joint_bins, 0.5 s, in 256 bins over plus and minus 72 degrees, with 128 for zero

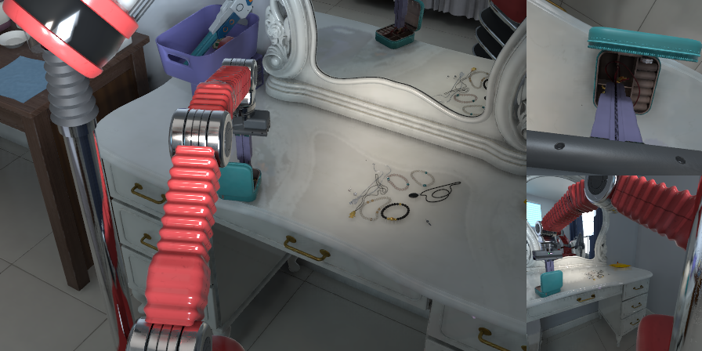R joints -70 54 56 0 70 4, 272 693 852, 0 0 -100, -92 40 0, 1. Camera 43 -837 2037, 14 77 -62, 98 -20 -4

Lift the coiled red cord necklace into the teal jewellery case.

129 130 130 128 124 127 0
